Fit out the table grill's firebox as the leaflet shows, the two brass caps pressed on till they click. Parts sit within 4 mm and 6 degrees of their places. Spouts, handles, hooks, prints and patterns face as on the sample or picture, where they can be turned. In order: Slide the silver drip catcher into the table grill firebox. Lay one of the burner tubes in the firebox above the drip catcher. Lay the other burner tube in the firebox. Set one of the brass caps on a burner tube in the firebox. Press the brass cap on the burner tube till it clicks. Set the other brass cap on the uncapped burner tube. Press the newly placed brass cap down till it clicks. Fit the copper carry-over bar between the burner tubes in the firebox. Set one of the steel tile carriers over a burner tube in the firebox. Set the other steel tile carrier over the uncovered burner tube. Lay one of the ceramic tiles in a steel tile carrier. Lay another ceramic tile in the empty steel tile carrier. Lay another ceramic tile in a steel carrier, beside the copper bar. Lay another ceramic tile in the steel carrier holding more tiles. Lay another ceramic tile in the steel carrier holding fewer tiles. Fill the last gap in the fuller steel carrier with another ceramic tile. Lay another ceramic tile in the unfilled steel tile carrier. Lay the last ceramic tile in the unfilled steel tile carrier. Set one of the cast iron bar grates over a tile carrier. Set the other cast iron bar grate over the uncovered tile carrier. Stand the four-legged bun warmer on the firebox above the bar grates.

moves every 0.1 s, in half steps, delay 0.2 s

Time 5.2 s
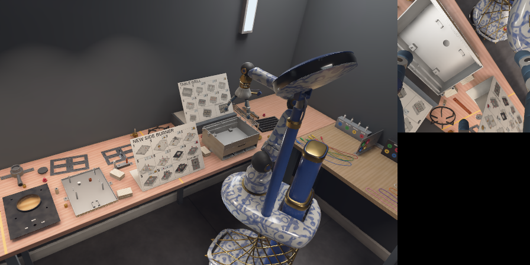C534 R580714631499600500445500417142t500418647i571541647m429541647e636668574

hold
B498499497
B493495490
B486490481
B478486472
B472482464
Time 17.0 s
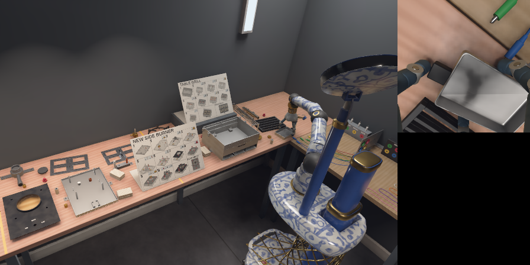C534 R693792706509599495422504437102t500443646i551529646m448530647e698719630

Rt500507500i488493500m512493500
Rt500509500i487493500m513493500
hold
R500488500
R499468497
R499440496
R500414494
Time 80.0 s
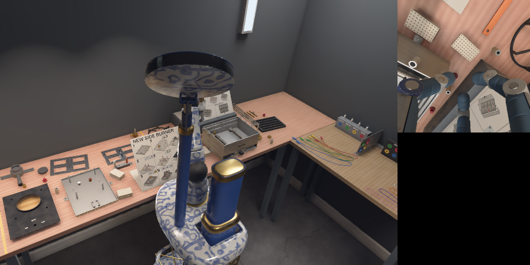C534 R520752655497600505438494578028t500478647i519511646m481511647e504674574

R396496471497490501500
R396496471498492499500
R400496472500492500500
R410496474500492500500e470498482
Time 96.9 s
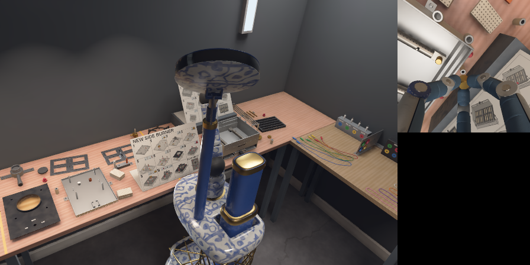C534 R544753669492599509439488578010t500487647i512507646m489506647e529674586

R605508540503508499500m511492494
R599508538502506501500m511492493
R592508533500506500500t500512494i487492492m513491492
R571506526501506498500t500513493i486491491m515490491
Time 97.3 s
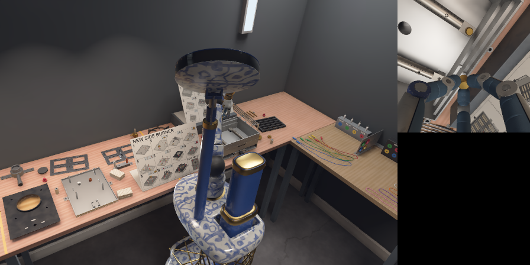C534 R567755678493599510443488581010t500487647i512506646m489506647e538683598

R547504518503504499500t500514493i485490490m516490490
R523500508t500512494i487492492m513491492
R508500503t500510495i490493494m511492494
hold
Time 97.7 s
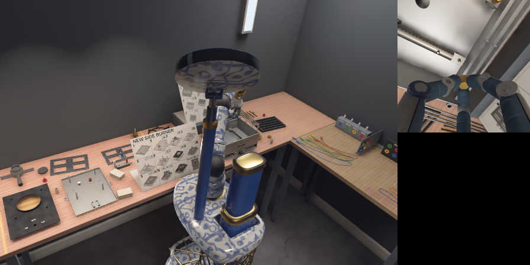C534 R583756683493599510446488583010t500487647i512506646m489506647e549692605

hold
R498512499
R496528501
R496542501
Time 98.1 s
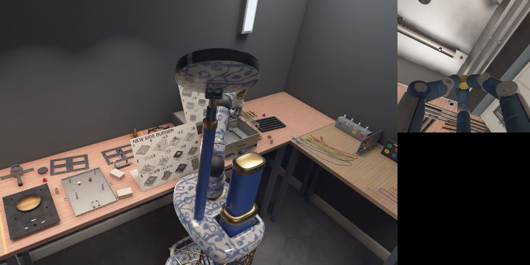C534 R584756684493599510446488583010t500487647i512506646m489506647e549692605

R496550501501500498500
R496542501
R496528501i489493494m512492493
R498514499i490493494
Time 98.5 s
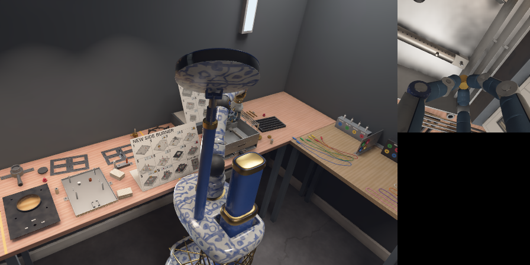C534 R583765684494599510446488584010t500487647i512506646m489506647e548693606

hold
hold
hold
R503514499
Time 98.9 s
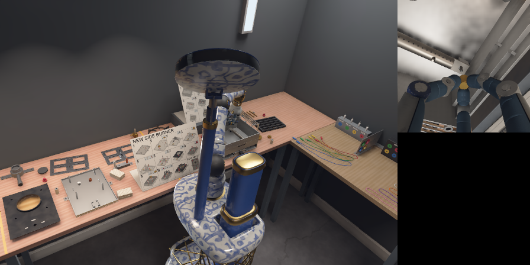C534 R583769684494599511446488583010t500487647i512506646m489506647e547693606

R503526499499500502500
R502526501
R500522500
R500518500
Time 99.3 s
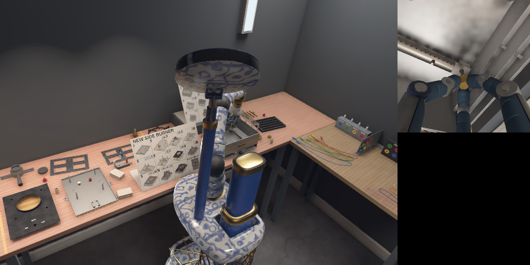C534 R583773684493599510446488584010t500487647i512506646m489506647e548694607

R500514500
hold
hold
hold
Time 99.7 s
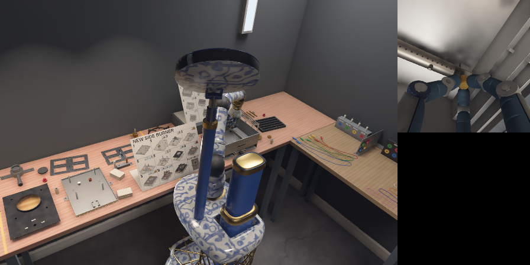C534 R583776684493599510446488584010t500487647i512506646m489506647e548696608

hold
Rt500507497i493495496m509494495
Rt500503499i497498499m503498499
Rt500499500i501500500m499500500
Ri501501500m499501500
Rt500498499i501501499m498501499
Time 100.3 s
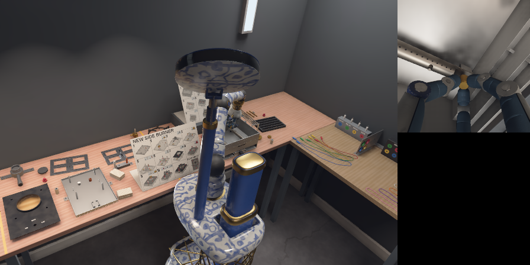C534 R583776684493599510446488584011t500486647i512507646m489506647e548696608

Rt500498499i502501499
Rt500497500i503501500m497501500
Rm496502500
Ri501501501m497502500
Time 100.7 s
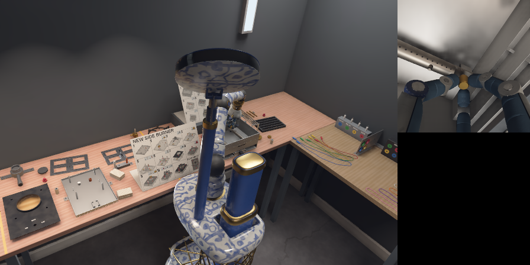C534 R583776684493599510446488584016t500484646i514508646m487508647e548696608

R498492499495500496500
R498486499489500494500
R497490501m501500500
hold
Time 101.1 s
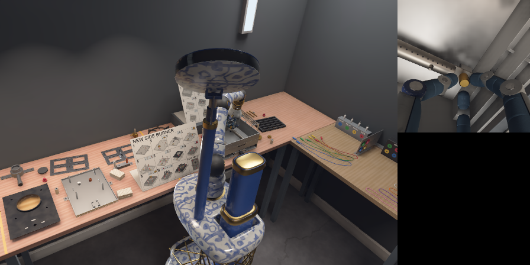C534 R583775684494599509446489584021t500482647i516509646m483509647e548696608

R500498500
hold
Rt500503500i498499501m503498500
Rt500506500i496498500m505497500
Ri495498500m505497500
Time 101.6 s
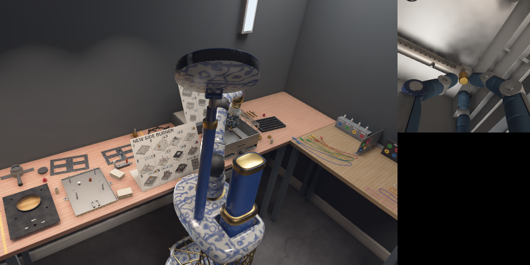C534 R583774684496600506446493584021t500482647i516509646m484509647e548697609

Rt500506500i495497500m505497500
Rt500506500i495498500m505497500
Rt500506500i495497500m505497500
Rt500506499i495497499m506497499
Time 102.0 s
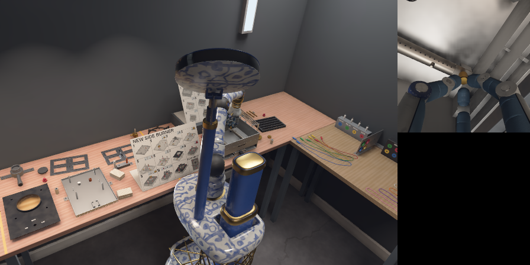C534 R583774684496600506446493584011t500487647i512507647m489506647e548697609

Ri495497499
Rt500504498i496497498m505497497
Rt500505498i494497497m506496496
hold
Ri495497497m506496497
R500500500
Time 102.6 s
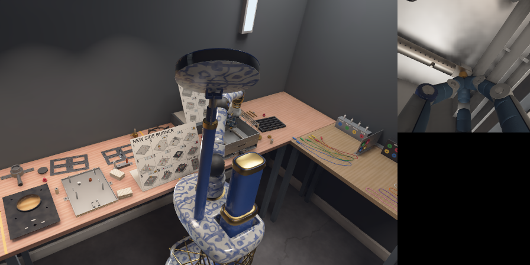C534 R583774684496600506446493584000t500494647i507504647m494504647e548697609

R500506500
R500512500
R500514500
R500518500t500510495i489493494m512493493
R498522499t500520487i476486482m525485481
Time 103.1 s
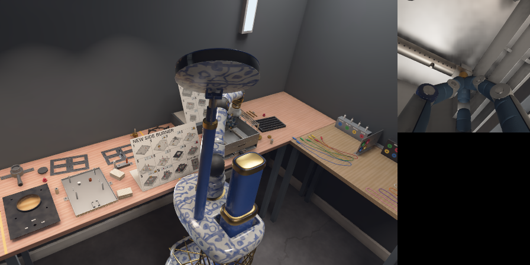C534 R583775684496600506446493584000t500493647i507504647m494504647e548697609

R499528497498500499500t500530478i466480467m535480466
Rt500530477i466480466m535479465
Rm534479466
Ri467481468
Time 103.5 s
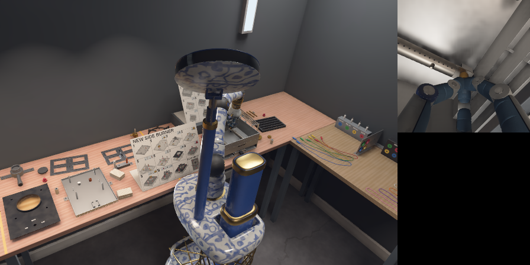C534 R583775684497600507446493584000t500495647i505503646m495504646e547697609

hold
R497524501
R497508501
R497488501
R498456499
R500426500m534480467e501486492
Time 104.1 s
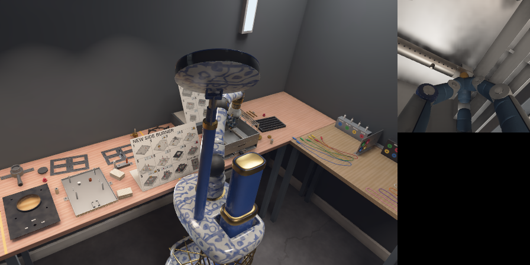C534 R583775684497600506446493584000t500495646i505503646m495503646e547698609

R500418500e502490494
R500426500
R501442498m534479466
R502460501
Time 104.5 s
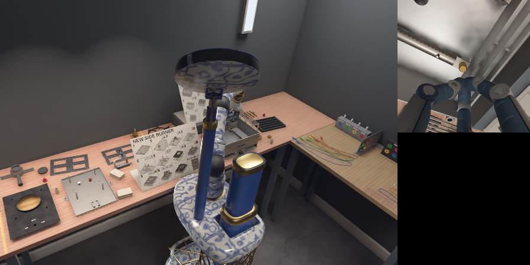C534 R583765684496600506446493584000t500495646i505503646m495504646e547695608

R501480503
R500494500t500524483i472484475m529483474
Rt500517488i479488483m522487482
Rt500511493i486493490m515491490
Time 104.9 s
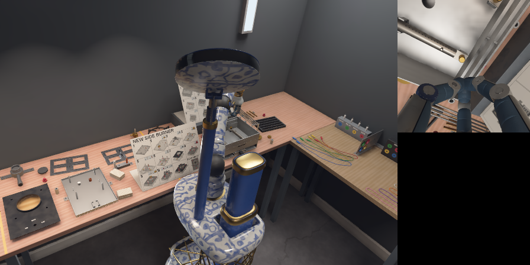C534 R583753684496600506446493584000t500495646i505503646m495504646e549695607

Rt500507495i490495494m510494493
Rt500495501i500501500m500501500
Rt500475507i522513508m475515508
Rt500441506i545527507m451529506
Rt500438501i557533501m442533500
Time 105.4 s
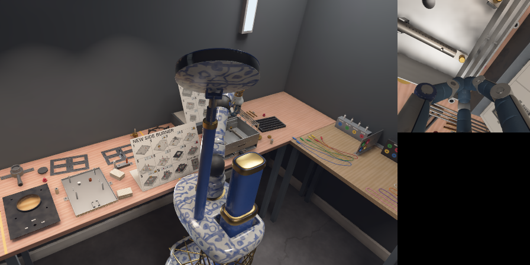C534 R583753684496600506446493584000t500492646i506504646m494504646e549694607

Rt500453494i543525496m458524495
Ri527515493m475514493
Rt500489495i512507494m489506495
Rt500495498i505503497
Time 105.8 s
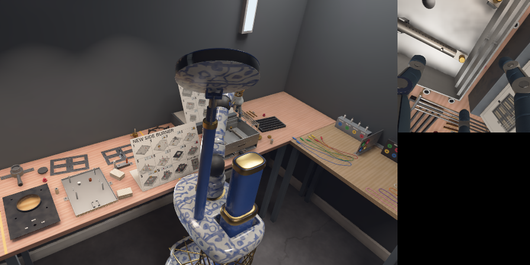C534 R583753684496600506446493584126t500428651i560535652m439536651e549694607

R496500501t500503499i500500498m501499498
R477502499t500513500i494496499m507496499
R455504495t500513500i490494500m510494500
R428506495498500499500t500510500i491494500m509494500
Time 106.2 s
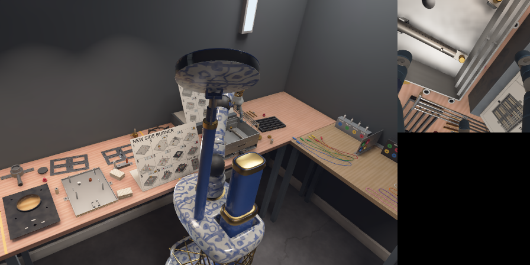C534 R582753684496600506446493584142t500418647i570541647m430541647e549694607

R409506495t500506500i491495500m509494500
R398510491498498499500t500505500i491495500m509494500
R393510485t500504500i491495500m509494500
R393512481498498499500t500505500i491495500m510494500
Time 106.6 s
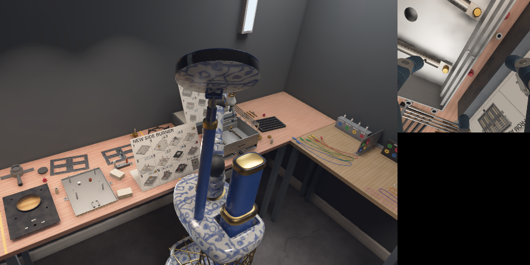C534 R568755683496600505446494584119t500433647i559534647m442534647e540690604

R394514477t500506500i491495500m510495500
R395516473498498499500t500507500i491494500m510495500e440484471
R397516467498498499500t500508499i491494499m510494498e443484468
R397518461496498499500t500508499i490494496m510494494
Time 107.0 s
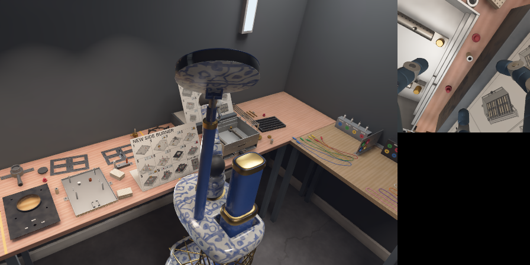C534 R545758679497600504445495583097t500440647i548528647m453527647e528684598

R402520458t500508500i490494492m510494490
R404524453498500499500t500508500i489494488m511494488
R408524448t500511495i490494490m509495492
R410526442498498499500t500512491i496498494m503498496
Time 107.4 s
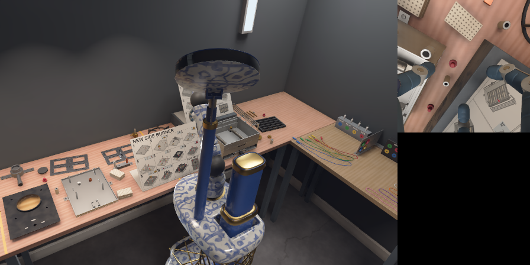C534 R523762671498600503444497583071t500450646i535520643m466519641e516680590

R413528439t500511488i497499497m502498498
R416528438498498499500t500512491i498499499m502499499
R419528434t500508497i496498498m504498498
R424526436498500499500t500505502i488493494m512493494e468496464
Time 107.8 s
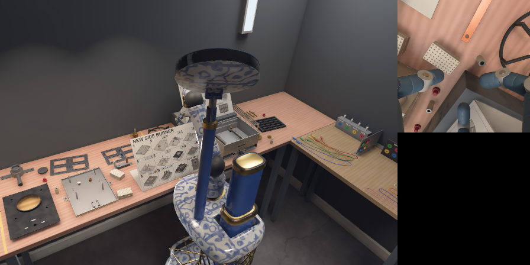C534 R503768659499600502443498582049t500464638i527515633m474515633e509677581

R431524443496500499500t500495503i499499500m500500501
R445520456t500498498m497502502
R464514469t500501496
R482506483
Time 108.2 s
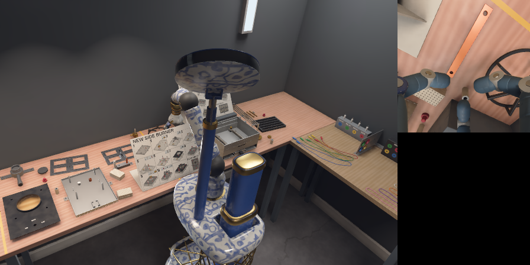C534 R486773645500600500443500582033t500471636i519511630m481511630e503675573

Rt500504498i493496497m507496497
Rt500501500i501501500m499500500
Ri502501501m499501501
R502502501
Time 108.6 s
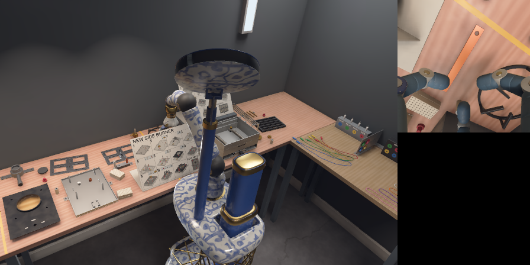C534 R481775641500600500443500582038t500472632i522513632m477513632e501675571

R502520501
R503542499m499500500
R504564499500498500500
R504576499
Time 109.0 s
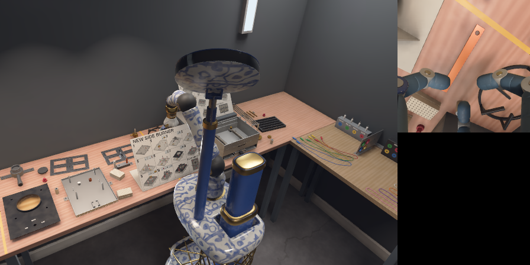C534 R481777641500600500443500582039t500472633i524514633m477514633e501676572

R504568499
R501552498
R501538498
R500528500
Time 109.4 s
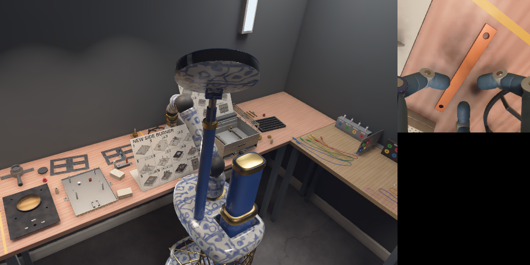C534 R482792641500600499442501582040t500472633i524514633m476514633e497681577

R500516500
hold
hold
Rt500506500i495498500m505498500
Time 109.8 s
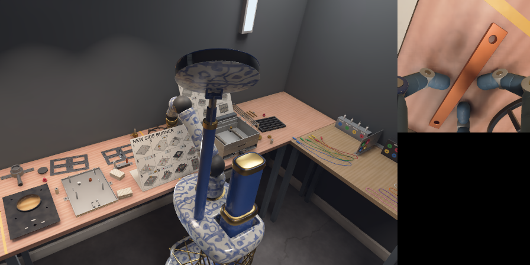C534 R482798641500600500442500582039t500472633i524513632m476513632e496683579

Rt500512500i490495500m509495500
Rt500511500i490495500m510495500
Rt500503500i496498500m504498500
Rt500498498i500499498m500499498
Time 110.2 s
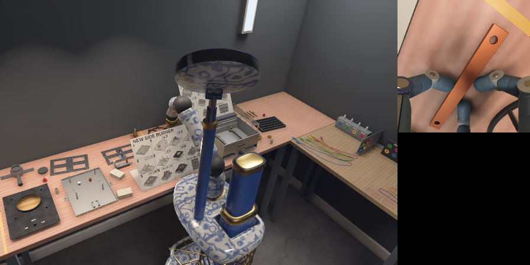C534 R482798641500600500442500582030t500478632i520512632m480512632e496683579

Ri500498498m500498498
Rt500502498i497497498m503497498
Rt500503500i498498500m503498500
R500488500m502498500
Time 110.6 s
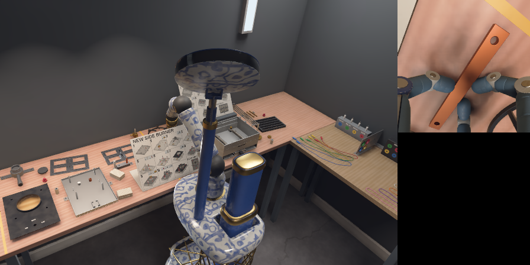C534 R482798641500600500442500582025t500478631i517510631m483510631e496684579

R500466500
R502438501t500503499i497498499m503498499
R502412501e518466466
R511398506
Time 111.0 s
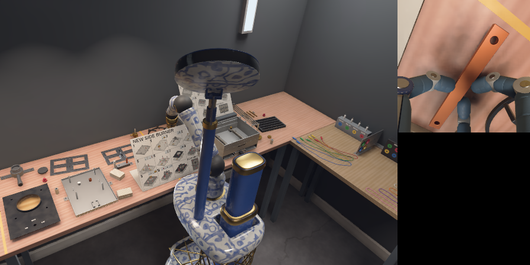C534 R482794641500600500442500582023t500479632i516510632m484510632e497682578

R526396511
R548408520
R571430533
R590452541
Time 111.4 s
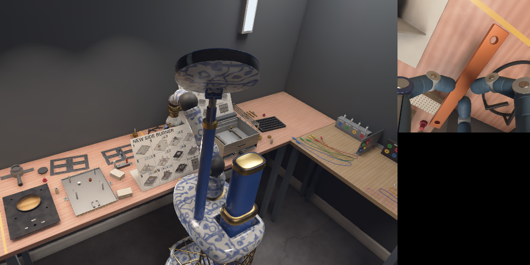C534 R486772643499600500442500582022t500479632i515510632m485510632e503674572

R600470542
R604480542501502498500
R605486540
R607490534e524508529
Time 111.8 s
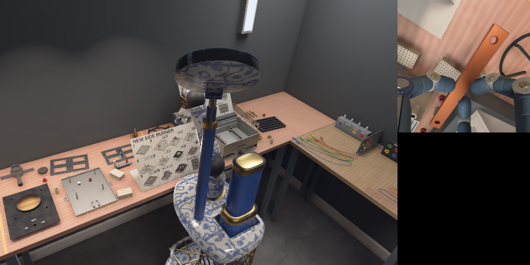C534 R506762651499600500442500582021t500479632i515510632m485510632e512672574

R607492532500502500500
R608494530
R611496527
R611500523501502498500
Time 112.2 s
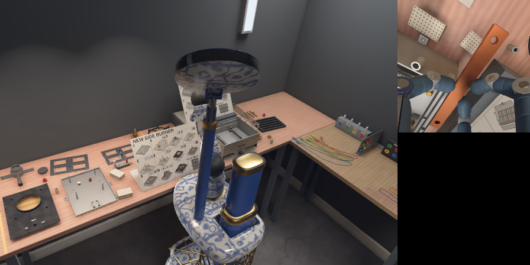C534 R529760658499600500444500583021t500479632i515510632m485510632e518673580

R610502518
R611504516500502500500
R611508514
R598524510
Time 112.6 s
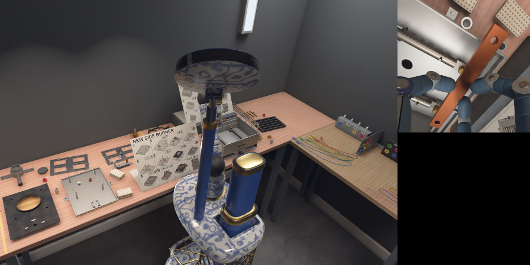C534 R553760663500600500444500583021t500479632i515510632m485510632e526676588

R574550506501502498500
R545562505
R518556502e501520522
R503536499e494512511
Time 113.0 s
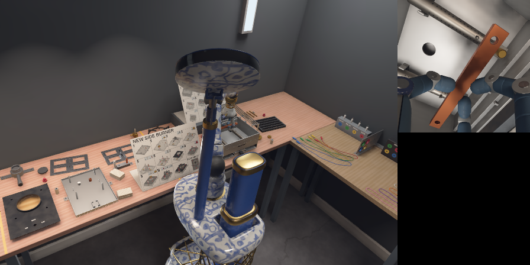C534 R573768665500600499445500584021t500479632i515510632m485510632e535681595

R498514499e495504503
hold
hold
R500510500502500501500
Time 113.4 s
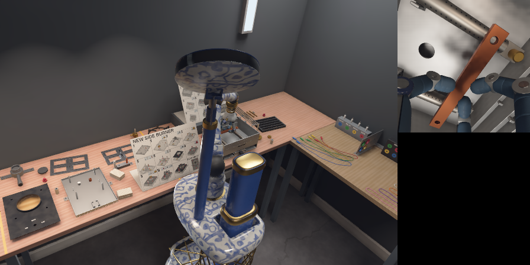C534 R574775665500600500445500584021t500479632i515510632m485510632e535684598

R501522498504500501500
R500522500504500501500
R498516499
R500512500
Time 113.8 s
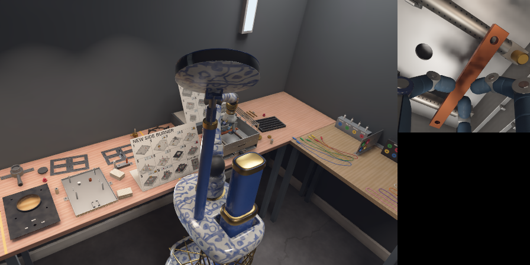C534 R574777665500600501445499584021t500479632i515510632m485510632e536684599

R500510500
R500506500
hold
hold
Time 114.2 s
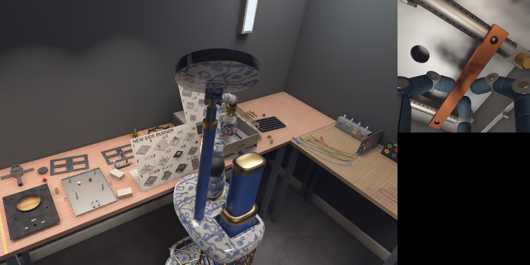C534 R574780665500600502445498584021t500479632i515510632m486510632e536685599

hold
Rt500501499i500499499m499499499
Rt500498500i505501500m495502500
Rt500495500i507503501m493503501
Ri507503501m493503501
hold
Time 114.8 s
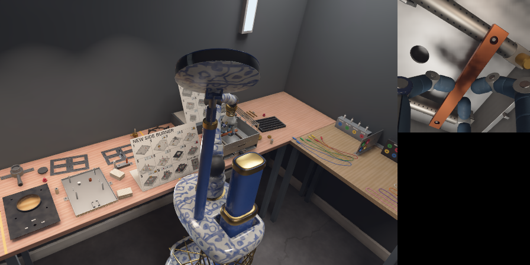C534 R574781665500600502445498584025t500478632i517510632m483510631e536685599

hold
hold
R500498500
R500484500
R500464500
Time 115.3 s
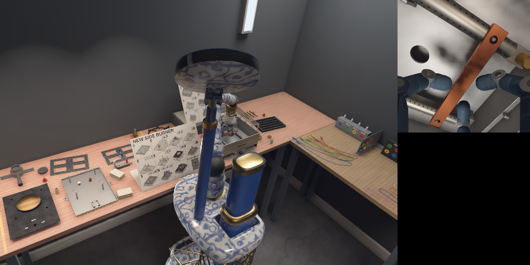C534 R574780665500600502445498584036t500474632i522513633m477513632e536685599

R501442498
R500428500
R500422500
R500428500
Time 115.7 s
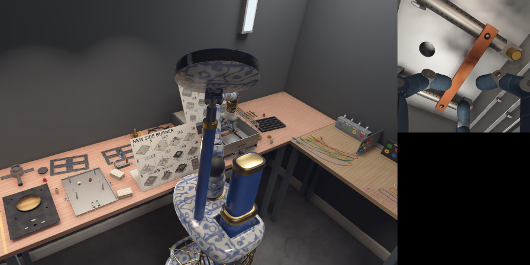C534 R574771665500600502445498584036t500474632i522513633m477513632e536682597

R500444500
R502462501
R502480501
R500494500
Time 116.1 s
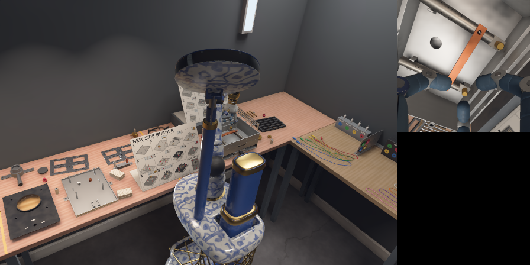C534 R574757665500600502445498584036t500474632i522513633m477513632e537679593

hold
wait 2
Rt500494506i506503506m494503506
Rt500478514i521512514m480512514
Rt500458515i533519515m467519515
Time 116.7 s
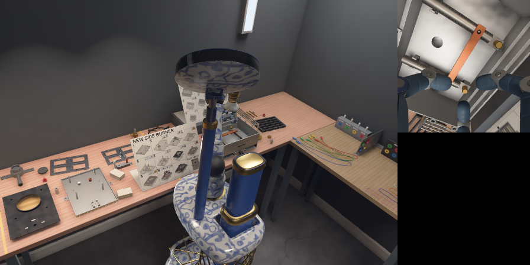C534 R574756665499600502445498584036t500474633i523513633m477513633e537678593

Rt500455508i537522508m463522508
Rt500469500
Rt500484497i517510497m483510497
Ri508505498m492505498
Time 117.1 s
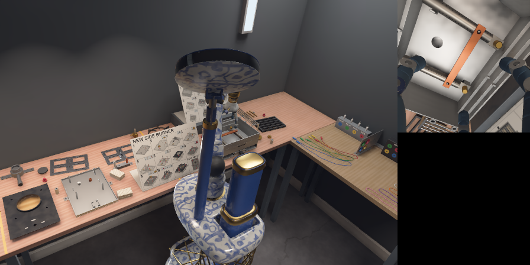C534 R574756665499600502445498584123t500428649i559534649m441534649e537678593

hold
Rm498501500
hold
R496500499t500505500i498498500m503498500
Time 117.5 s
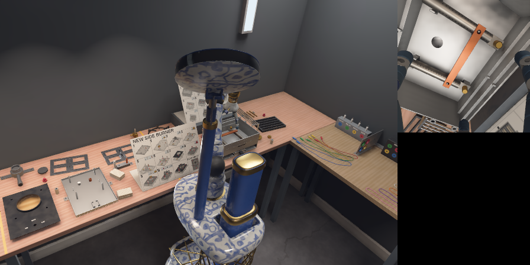C534 R574756665499600502445498584142t500419646i570541647m430541646e537678593

R480500497500496500500t500512500i493495500m508495500
R455500495500488500500t500512500i490494500m510494500
R428502495500480500500t500510500i490495500m509494500e467486480
R408504492500476500500t500506500i490495500m509494500e460484476
